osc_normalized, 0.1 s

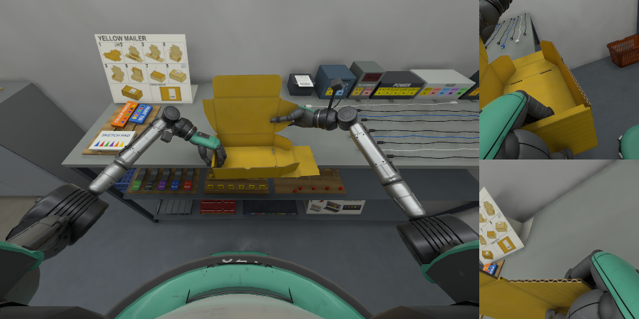R 555 -121 990, -9 96 -26, 95 1 -30, 5, tips 15 35 124, 19 54 124, 4 56 125, -12 59 123, -26 60 110. L 432 87 874, -36 -16 -92, -6 99 -15, 5, tips 16 -36 124, 21 -56 124, 4 -56 124, -13 -57 121, -27 -57 110. Base. Head 0 50. Camera 98 -1 1360, 60 0 -80, 0 -100 0

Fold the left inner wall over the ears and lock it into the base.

[0.000, 0.000, 0.000, 0.000, 0.000, 0.000, 0.53, 0.000, -0.046, 0.001, 0.004, 0.044, 0.003, 0.000, 0.022, -0.003, 0.000, 0.034, -0.003, -0.002, 0.042, -0.003, 0.000, 0.000, 0.000, 0.000, 0.000, 0.000, 1.00, 0.000, 0.000, 0.000, 0.000, 0.000, 0.000, 0.000, 0.000, 0.000, 0.000, 0.000, 0.000, 0.000, 0.000, 0.000, 0.000, 0.000, 0.000, 0.000, 0.000]
